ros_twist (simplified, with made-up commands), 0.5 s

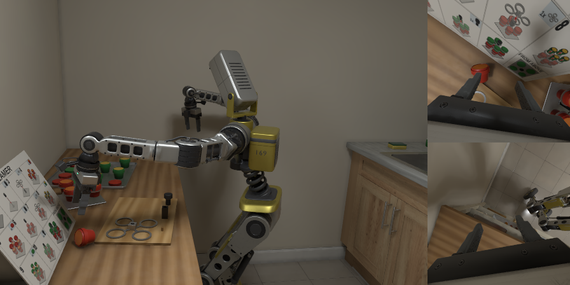R 377 -354 180, -9 -15 -98, -90 44 2, 72. L 427 630 117, 21 10 -97, 73 -68 9, 74. Base. Camera -250 1559 607, 25 -94 -24, -96 -27 4

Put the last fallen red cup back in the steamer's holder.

right_twist: {linear: {x: 0.000, y: 0.000, z: 0.000}, angular: {x: 0.00, y: 0.00, z: 0.00}}
right_gripper: {position: 0.072}
left_twist: {linear: {x: -0.051, y: 0.054, z: -0.057}, angular: {x: -0.03, y: 0.17, z: 0.41}}
left_gripper: {position: 0.074}
cmd_vel: {linear: {x: 0.000, y: 0.000}, angular: {z: 0.000}}
